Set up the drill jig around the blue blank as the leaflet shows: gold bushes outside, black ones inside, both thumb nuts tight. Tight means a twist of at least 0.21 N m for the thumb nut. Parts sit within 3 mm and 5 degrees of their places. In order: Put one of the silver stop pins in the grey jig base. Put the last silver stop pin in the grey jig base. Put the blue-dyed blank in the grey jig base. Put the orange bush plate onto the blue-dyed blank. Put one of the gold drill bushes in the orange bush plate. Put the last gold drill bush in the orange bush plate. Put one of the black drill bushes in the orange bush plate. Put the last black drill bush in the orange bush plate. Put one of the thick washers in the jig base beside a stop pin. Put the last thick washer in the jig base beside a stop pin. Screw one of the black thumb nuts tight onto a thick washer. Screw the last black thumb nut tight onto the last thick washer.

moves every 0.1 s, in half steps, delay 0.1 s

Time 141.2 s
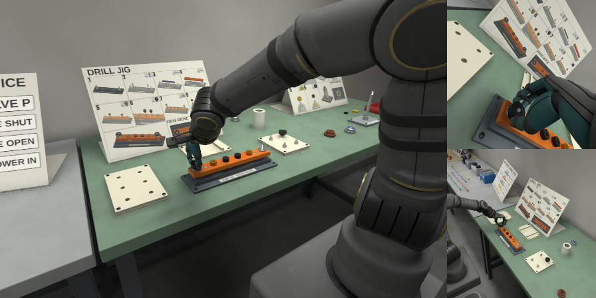C526 R483575386500600509468491594020t508522604i521554606m504556606e547496312

hold
Rt514532486
R504498500500504500500
R502498500500510500500
R502498500500516500500
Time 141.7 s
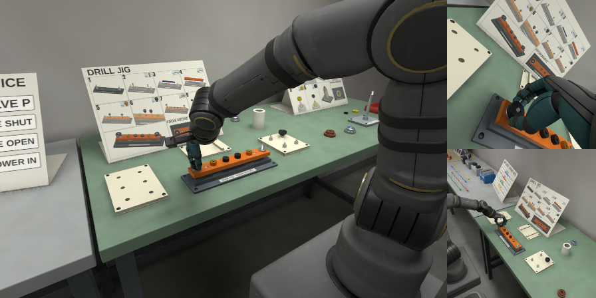C526 R483575386500600510470491595021t509522604i521555606m507556606e547497312

R500498498500516500500e488506495
hold
Rt514533485i496480492
hold
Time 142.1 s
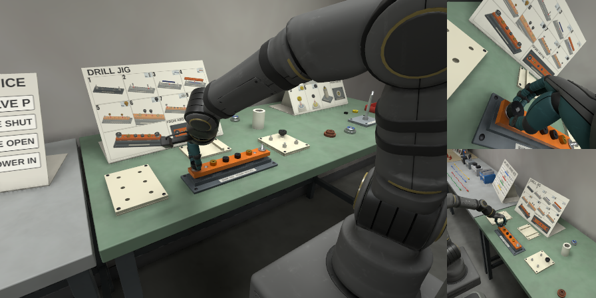C526 R483575386501600510476491597021t509522604i521555606m507556606e545497311

hold
Rt509518495i498489497m498491497
R500496500t499500500i501500500m500499500
R500494500t500499500i501501500m500501500
R502492500t501499500i500501500m501501500
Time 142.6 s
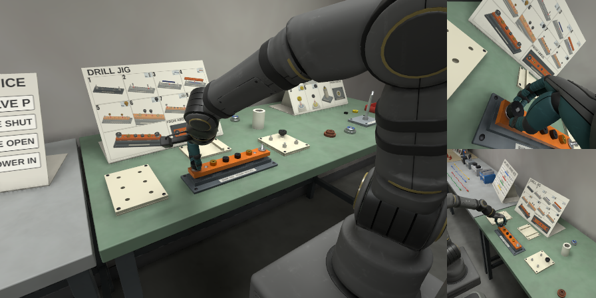C526 R483575386501600510476491597025t507520604i521557606m507558606e546497311

R502482500t501499500i500502500m500502500
R506472506t501498499i500502499m500502499
R519464519498500500500t502492500i499508499m499507499
R537466538498498500500t503489500i499512499m499512499
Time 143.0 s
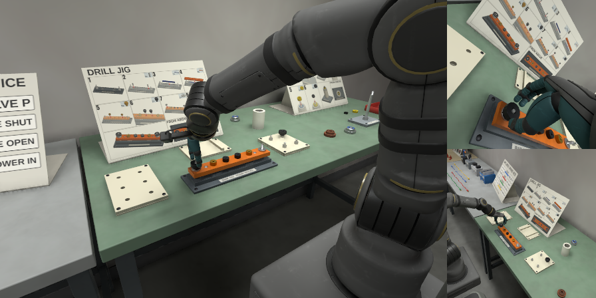C526 R484571387501600510476491597031t509517604i521560605m507561606e548496312

R560476560t503489501i500512500m499511500
R577490577496496500500
R590498590496496500500i500503500
R597502596496494500500t501499500
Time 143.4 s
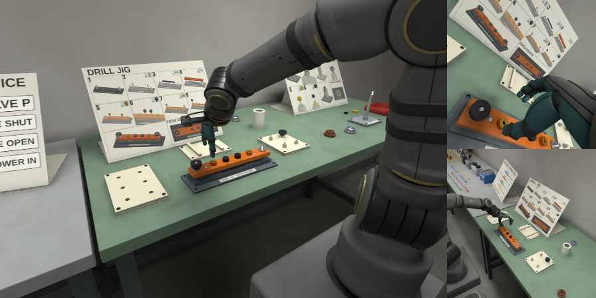C526 R495568398500600507474493596053t512507605i520572605m506572606e556493319

R599500600498494500500
R599500600498494500500
R599500602496496498500
R599500600496496498500
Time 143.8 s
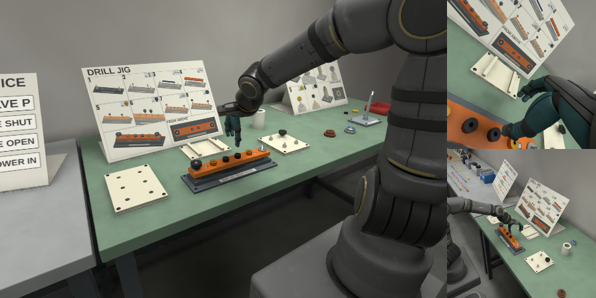C526 R514568417500600505471495596053t512507605i520572605m506572606e562492328

R601502599496494500500
R601500599498494500500
R601500599498494500500e559518574
R601500599498496500500
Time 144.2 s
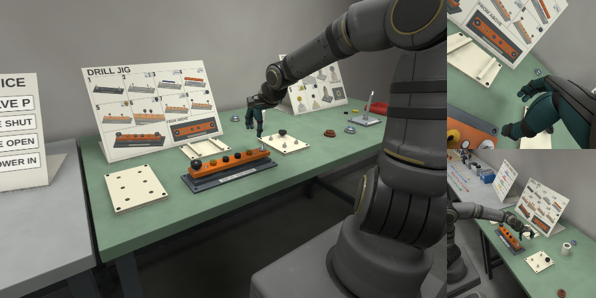C526 R531568434500600503467498595053t512507605i520572605m506572606e569494340

R601500599498496500500
R599502600498494500500
R593506594496494500500
R586514586
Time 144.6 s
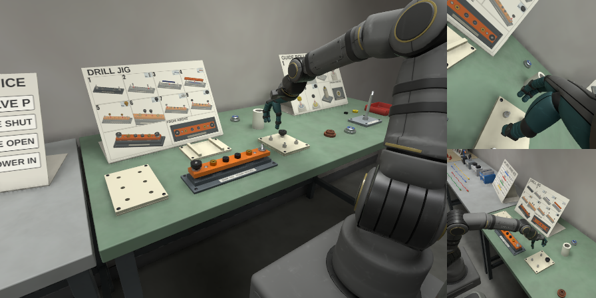C526 R547569451500600500464500593053t512507605i520572605m506572606e581500353

R567528566498496500500
R545544545
R524546524
R511538511
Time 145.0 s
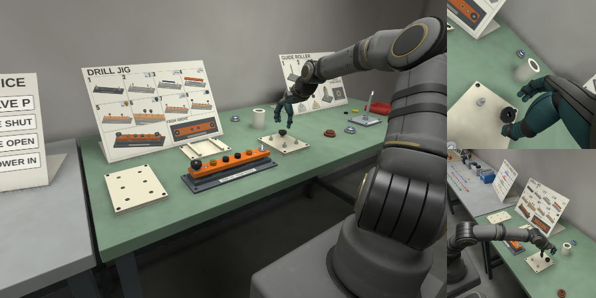C526 R555575458500600499463500593053t512507605i520572605m506572606e587507362

R502522504
hold
hold
R500500500
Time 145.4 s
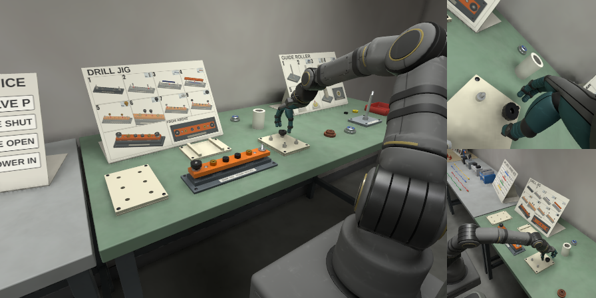C526 R555578459500600500463500593053t512507605i520572605m506572606e587508363

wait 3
R498508502t500505500i500494500m500494500
R498518502500500498500t500511500i500489500m500489500
R498524502t500511500i500488500m500488500
R500522502t500510500i500495500m500494500
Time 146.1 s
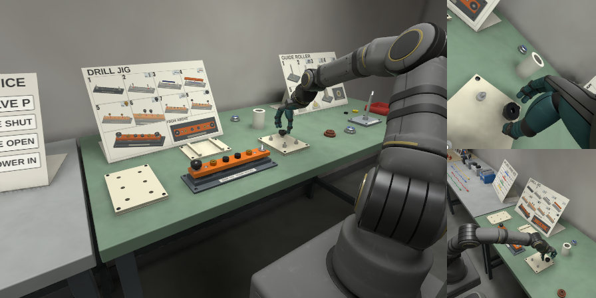C526 R555579459500600500463500593039t512513605i520564605m506565606e587509364

R500514502t500504500i500495500m500495500
Rt500501500i500499500m500499500
Rt500503499i500497500m500496499
Rt501507498i499495499m499495498
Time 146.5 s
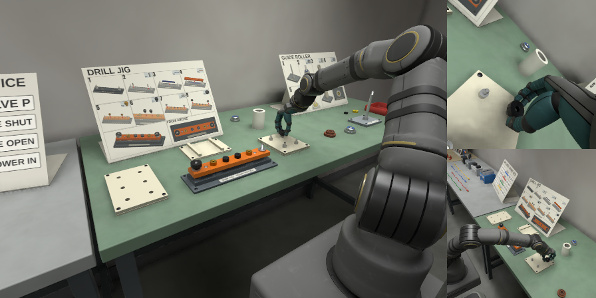C526 R555582459500600500463500593028t513519605i520559605m506559606e587509364

Rt501509498m499494498
Ri499495499
hold
Rt500508498
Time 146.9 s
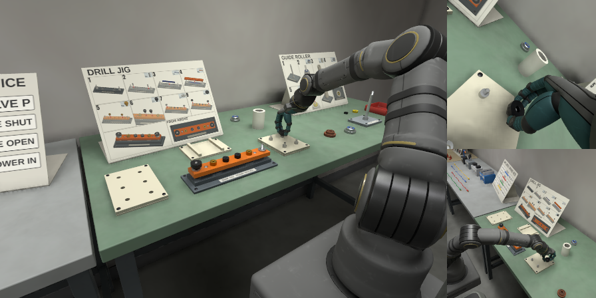C526 R555582459500600500463500593024t513521604i520557605m505557605e587509364

Ri500496499
Rt500507498
R500498498t500506499m501497499
Ri500497499
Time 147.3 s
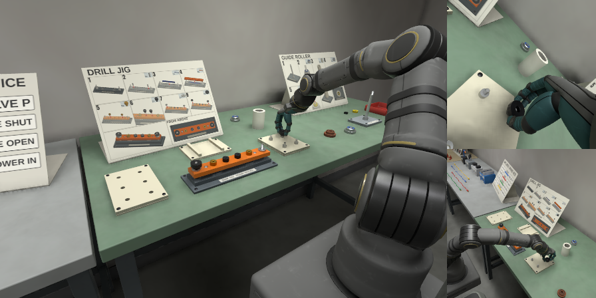C526 R555582459500600500463500593024t513520604i520557605m505557605e587509364

Rt500507499
hold
Rt500506499
hold
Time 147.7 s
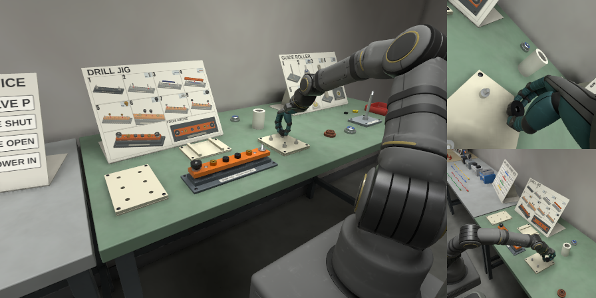C526 R555582459500600500463500593024t512521604i520557605m506557605e587509364

R500494500t501508498i499496499m499496499
R500486500m499495499
R500472500
R500460500
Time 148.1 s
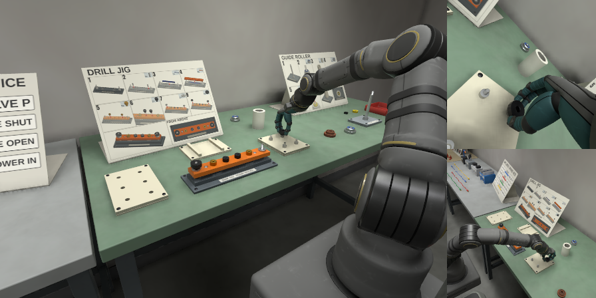C526 R555581459500600500463500593024t512521604i520557605m505557605e586509364

R496446496500498500500
R491436489500494500500
R480436467498492500500
R464448438500490500500e494464446
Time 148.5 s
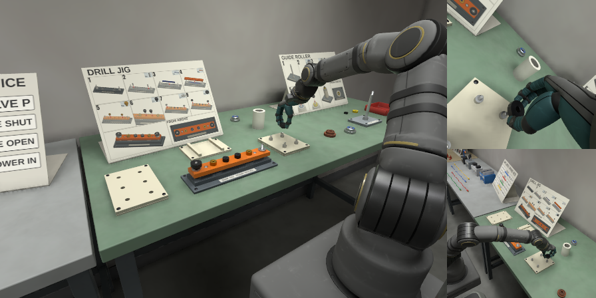C526 R554572458500600500461500592024t512521604i520557605m505557605e586506360

R448468411500488500500
R439484396500488500500
R434494390498488500500
R434498388498488500500
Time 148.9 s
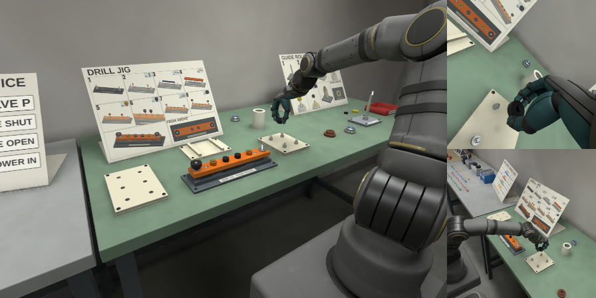C526 R544566441500600500455500589024t512521604i520557605m505557605e582498347

R441500398498488500500e446466413
R450504413498490500500e457476429
R459506429498492500500e487488451
R466506438498494500500
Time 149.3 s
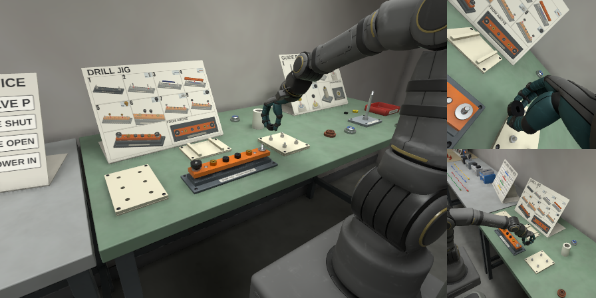C526 R536566426501600500450500586024t512521604i520557605m505557605e575493334

R468504442
R471506452498496500500
R478512465
R487514481
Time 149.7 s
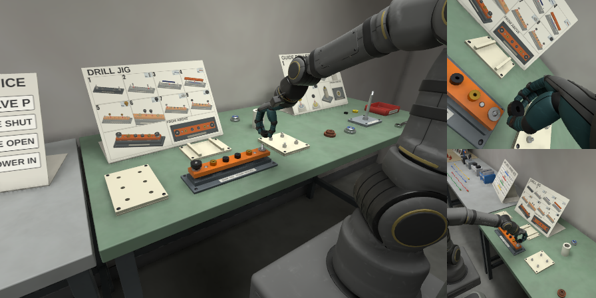C526 R531567417501600500448500585024t512521604i520557605m505557605e579493330

hold
hold
R500500500
hold
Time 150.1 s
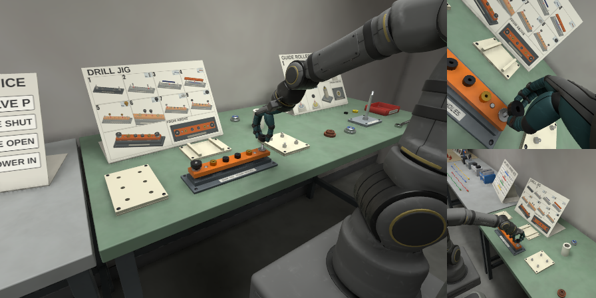C526 R530569415501600499447501585024t512521604i520557605m505557605e579493330

hold
R500506502
R500510502
R500512502
R500510502
R502510502
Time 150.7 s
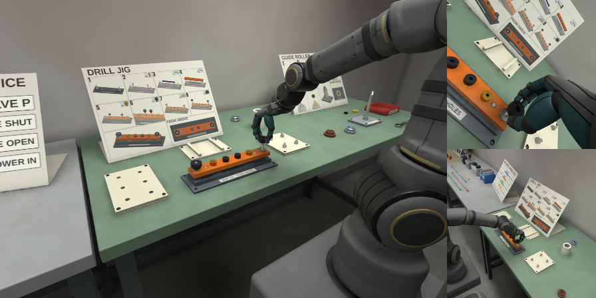C526 R530570415501600499447501585024t512521604i520557605m505557605e578493330

R500508500
R500508500
R500508500
hold
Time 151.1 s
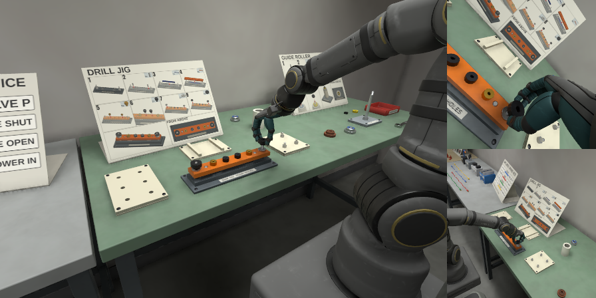C526 R530572415501600499447501585024t512521604i520557605m505557605e578493331

hold
hold
hold
R500504500
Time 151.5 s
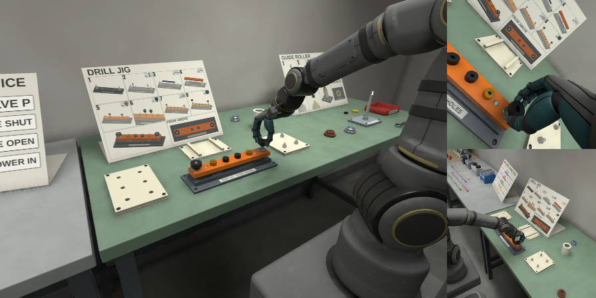C526 R530572415501600499447501585024t512521604i520557605m505557605e578493331

R500508500
R500510500
R500510500
R500508500
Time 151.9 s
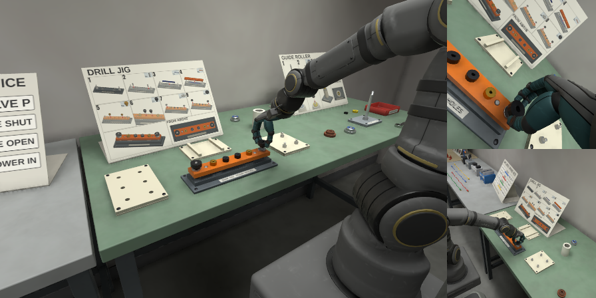C526 R530574415500600499447501585024t512521604i520557605m505557605e577493331

hold
Rt500507499i499494499m501494498
hold
R500500500500500500500
Rt500506499i499496499m500496499
Rt500502500i500499500m500499500
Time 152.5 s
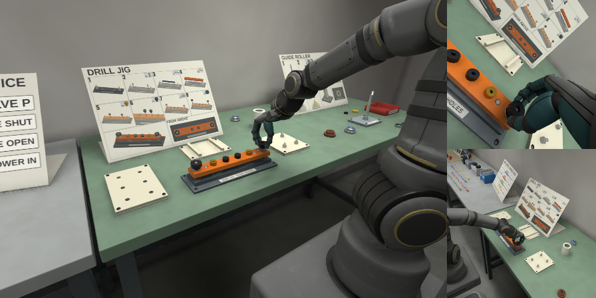C526 R530574415500600499447501585024t512521604i520558605m506558605e577493331

R500498500t500499500i500501500m500501500
R502498498i500501500m500501500
R502500496t500498500i500502500m500502500
R503500492t500497500i500502500m500502500
R505500490500500502500t500494500i500505500m500506500
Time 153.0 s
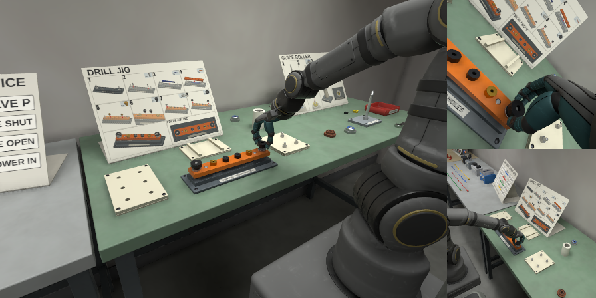C526 R530574414501600499447501585030t512519604i520561605m506561606e577493331

R507500487t501493500i500508500m500508499
R511500487502500502500t501494500i500508500m500507499
R522500495m500505499
R532500504i499503499
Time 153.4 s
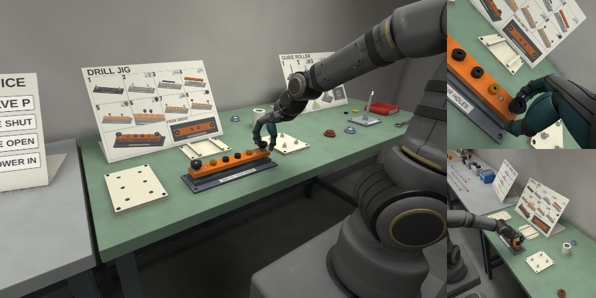C526 R532574413499600500448499585047t513512604i521571605m505571605e581493329

R538500505i499500499m500499499
R538500501i498496500m500497500
R533500490i499493500
R523500482i499491500m500498501
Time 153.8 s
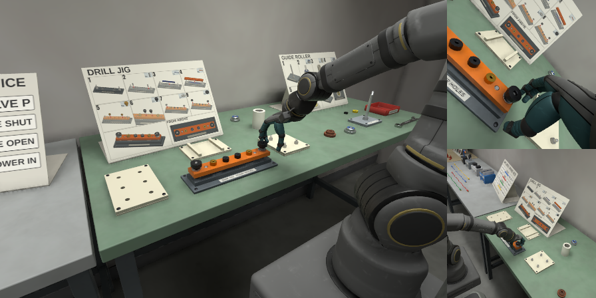C526 R538574413499600501448499585048t513511604i519575605m505569605e585494328

R510500473i500491500
R496500468i500491500m500499500
R484500465i501492500e515506481
R472500466e513506487
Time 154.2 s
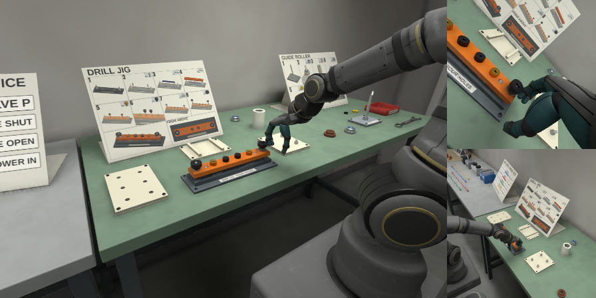C526 R539574408499600501448499585042t513511604i518564605m505568605e588495324

R462502472i502499501e508504497
R456502479i502502501e498500504
R453502487i501503500e491498515
R454504499i500503500m502506502e486496523
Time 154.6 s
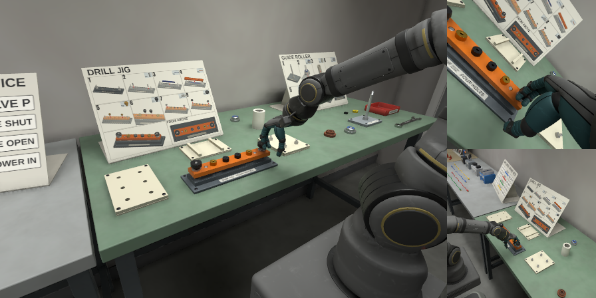C526 R533574404499600501448499586039t513511604i520565605m504561603e589495323

R463504515i500503500m502509502
R476504524m502510502
R490502531m501510502
R502500536m500506501
